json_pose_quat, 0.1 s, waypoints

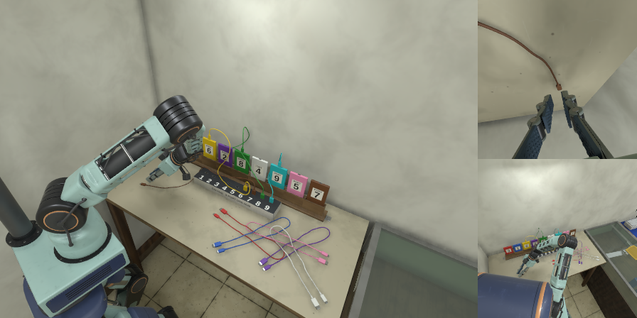R 372 221 62, -33 62 -71, -88 -48 -1, 20. Base. Camera -19 -635 865, 57 53 -62, 70 -72 3
{"arm": {"position": [0.372, 0.221, 0.062], "rotation": [0.199, -0.795, 0.472, 0.326], "gripper": 0.020}, "base": [0.000, 0.000, 0.000]}

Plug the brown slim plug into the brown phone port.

{"arm": {"position": [0.352, 0.248, 0.034]}}
